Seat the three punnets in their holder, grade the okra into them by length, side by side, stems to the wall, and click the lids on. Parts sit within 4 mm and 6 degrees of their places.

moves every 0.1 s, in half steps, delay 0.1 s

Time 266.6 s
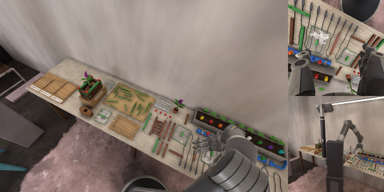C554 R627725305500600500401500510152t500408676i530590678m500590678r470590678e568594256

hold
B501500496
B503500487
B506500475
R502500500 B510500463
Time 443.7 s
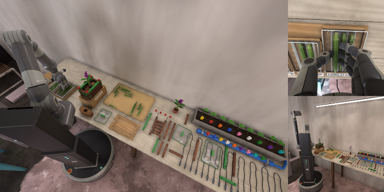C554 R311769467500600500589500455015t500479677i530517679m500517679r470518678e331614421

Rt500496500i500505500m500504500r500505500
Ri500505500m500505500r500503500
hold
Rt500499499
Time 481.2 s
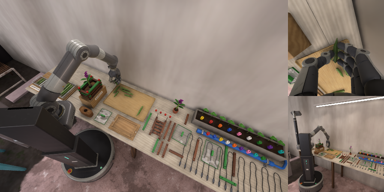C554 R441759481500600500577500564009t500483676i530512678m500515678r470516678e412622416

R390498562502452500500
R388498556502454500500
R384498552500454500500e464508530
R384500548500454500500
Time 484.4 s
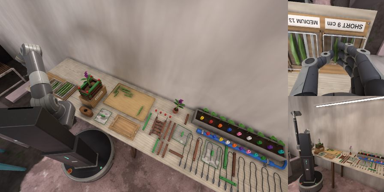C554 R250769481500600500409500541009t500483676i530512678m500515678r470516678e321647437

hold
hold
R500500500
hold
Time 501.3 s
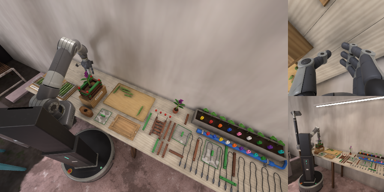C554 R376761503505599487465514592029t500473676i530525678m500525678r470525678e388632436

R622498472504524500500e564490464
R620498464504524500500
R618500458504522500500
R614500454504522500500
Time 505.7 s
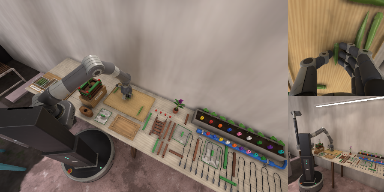C554 R474777445500600500535500594015t500480676i530516679m500518678r470516678e437631394

Rt500505500i500494500m500495500r500494500
Rt500501500i500499500m500495500r500499500
Rt500500499i500499499m500495500
Rt500503499i500497499m500499500r500497499
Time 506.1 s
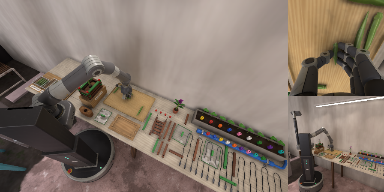C554 R474776445500600500535500594010t500481677i530514679m500514679r470514679e437631394

Rt500507498i500495498m500499499r500495498
Rt500509497m500498498r500494498
hold
Rm500497499
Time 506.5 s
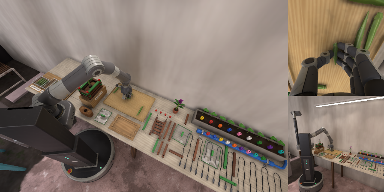C554 R474777445500600500535500594009t500482676i530513678m500513678r470513679e437631394

hold
Rt500506498r500496499
hold
R500490500
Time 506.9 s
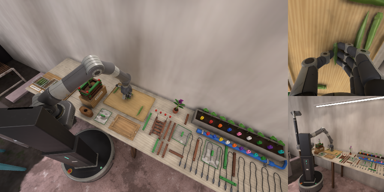C554 R474777445500600500535500594008t500482676i530513678m500513678r470513679e437631394

R500474500
R496448506
R486424516500502500500
R464426540498506502500
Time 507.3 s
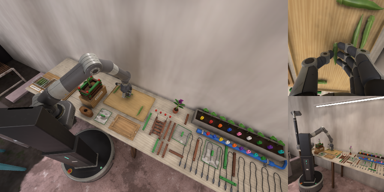C554 R473766446501600500535499594008t500482676i530513678m500513678r470512679e433624392

R436452568496512502500e464478532
R420474588496516502500e462492552
R412484590496516502500
R408486586496518502500
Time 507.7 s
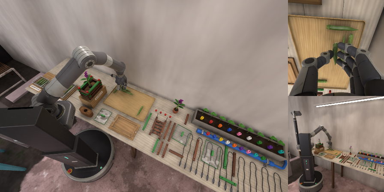C554 R456758463499600498545503589008t500482676i530513678m500513678r470512679e423620402

R406488582496518502500
R402488578498518502500
R396490572498520504500
R394490568498520504500
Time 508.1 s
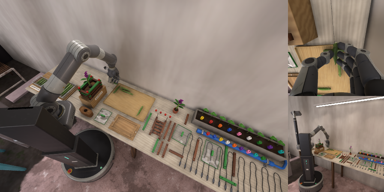C554 R434755480497600495558506581008t500482676i530513678m500513678r470512679e412620414

R392492564498522502500e454506542
R390494558496522502500
R386494552498522504500
R384496546498522504500
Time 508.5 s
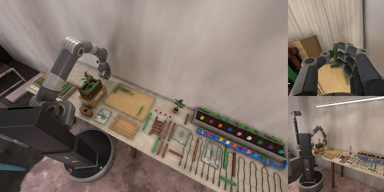C554 R412754492494600494569508572008t500482676i530513678m500513678r470512679e404621421

R382496542498524504500
R380496536498524504500
R378498530498524504500e452504524
R378500526498524504500
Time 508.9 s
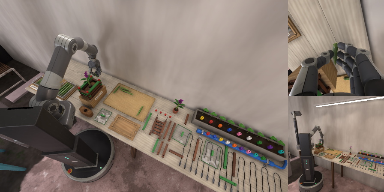C554 R382753501490599493582512556008t500482676i530513678m500513678r470512679e389622429

R376502520498526506500
R376502516498526506500
R376502512500526504500
R376502508500526504500
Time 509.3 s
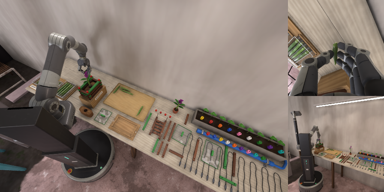C554 R354754504486599494591515538008t500482676i530513678m500513678r470512679e376623433

R374504502500526506500e446502510
R376504498500526506500e448502508
R376504494500526504500i500497499m500498499r500495498e442502506
R374506490500526504500
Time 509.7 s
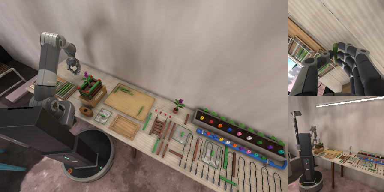C554 R326755504482598497597519518009t500482676i530513678m500513678r470512679e363623435

R374508486500526506500
R378508484500526506500
R380508482500526504500
R376508478502526504500
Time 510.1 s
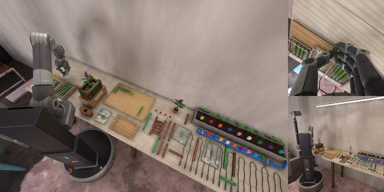C554 R302756501478598499598522501009t500482676i530513679m500513678r470512679e351624434

R376508478502526504500
R378508476502526506500e430510488
R378508478502526506500e428514486
R376508478502526504500e420516480
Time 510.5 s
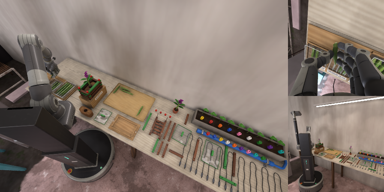C554 R275758496476597505595525481009t500482676i530513679m500513678r470512679e335625432

R376508476502526504500
R378508478502526504500
R384508480502524504500
R404514482502520504500
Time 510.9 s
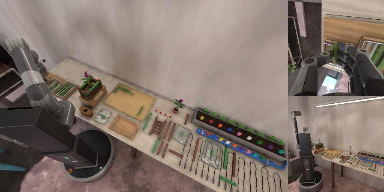C554 R244761490474596511588528461009t500482676i530513679m500513678r470512679e311632424

R440528488502512502500
R472534494502506502500
R492530500
R500520500
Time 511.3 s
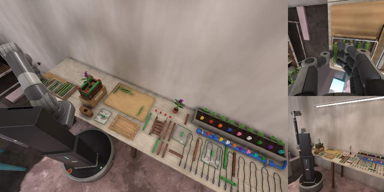C554 R235766488474596513585529456009t500482676i530513679m500513678r470512679e304637422

hold
hold
R502500500
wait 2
R504500500500502500500
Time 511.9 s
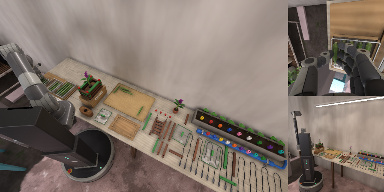C554 R235768488474596513585529456009t500482676i530513679m500513678r470512679e304639423

R506498502t500505498i500498499r500496498
Rt500502500i500499500m500499500r500499500
R502500500t500499500i500501500m500501500r500501500
Rt500498500i500502500m500502500r500503500
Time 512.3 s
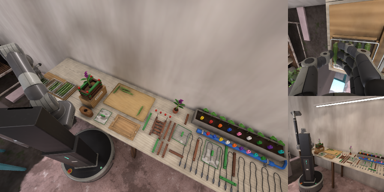C554 R236768489474596514585529455009t500481677i530514679m500513678r470512679e304638423

Rt500497500i500503500m500504500r500504500
Rt500496500i500504500m500505500r500504500
Ri500507500m500506500r500507500
Rt500498499
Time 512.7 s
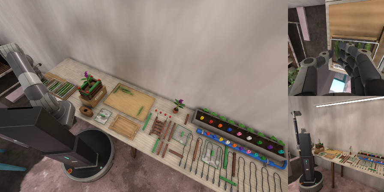C554 R236768488474596514585529455016t500478677i530516679m500517678r470516679e304638423

Ri500503499
hold
hold
Rr500500499
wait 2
R500480500
